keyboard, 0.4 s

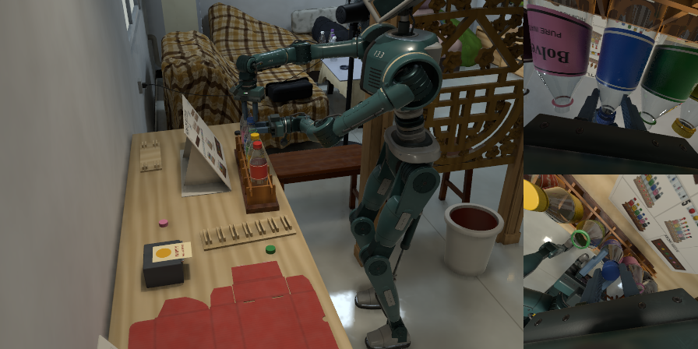R -72 718 1770, 2 100 0, -91 1 41, 30. L -74 764 1770, -99 0 -13, 13 0 -99, 39. Base. Camera 971, -2 48 88, 100 4 0

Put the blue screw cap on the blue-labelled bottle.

R> d1 r1 w1 e46 x8 L> x6
